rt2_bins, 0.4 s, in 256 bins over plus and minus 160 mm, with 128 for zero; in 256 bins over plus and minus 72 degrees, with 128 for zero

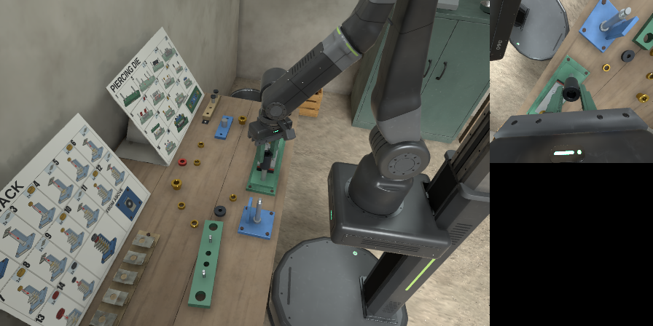R 377 -39 123, 0 1 -100, 79 61 0, 31. Base. Camera 381 665 775, 6 -71 -70, -99 -14 6

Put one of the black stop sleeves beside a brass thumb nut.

0 128 128 93 128 128 128 204 128 128 128
